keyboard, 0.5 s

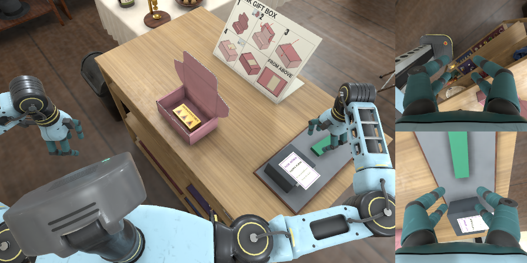R 414 739 435, 0 100 -1, 44 -1 -90, 55, tips 19 -36 131, 19 35 132, -19 35 131, -19 -35 131. L -383 651 368, 0 100 0, 1 0 100, 40, tips 19 28 131, 19 -28 131, -19 -28 131, -19 28 131. Base. Camera 1715, -1 85 53, 100 1 0

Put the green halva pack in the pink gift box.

R> d38 f13 w20 q3 L> x1
